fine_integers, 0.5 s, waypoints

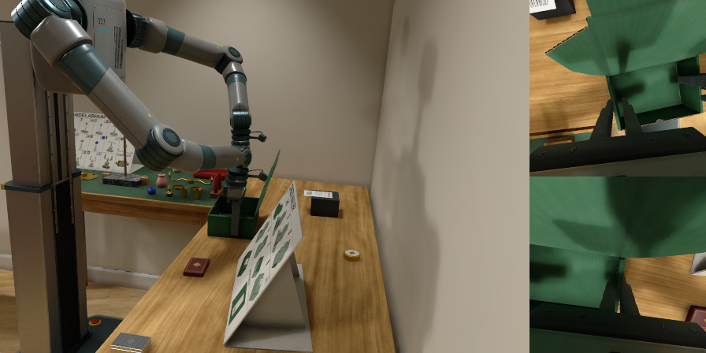R 519 86 27, 0 0 -100, 9 -100 0, 9. L 490 303 115, 7 -3 -100, 2 -100 3, 21. Base. Camera 821 -1318 610, -14 95 -26, 98 16 6
51880,8554,2731,31353,1423,-32,860,49028,30264,11544,31115,375,1031,2092,0,0,0

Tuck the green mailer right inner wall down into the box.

51878,8571,2730,31370,1439,-26,0,45320,19905,13611,27341,-6592,7338,2092,-1,3,0
